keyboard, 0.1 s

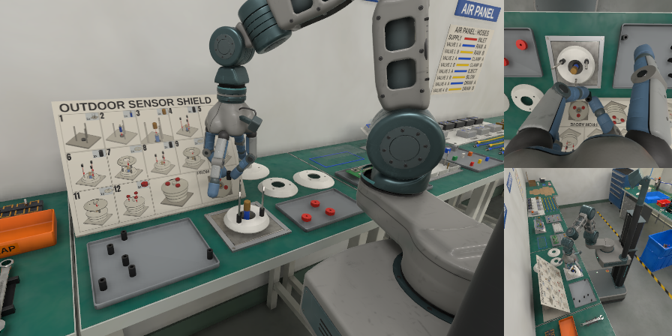R -37 274 610, 0 100 0, -97 0 24, 6, tips 0 -11 156, 105 0 152, 0 14 156, -106 0 152. Base. Camera 411, 2 40 92, 100 -5 0

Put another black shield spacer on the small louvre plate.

> d7 f1 w7 q1 x6 index -2 0 1
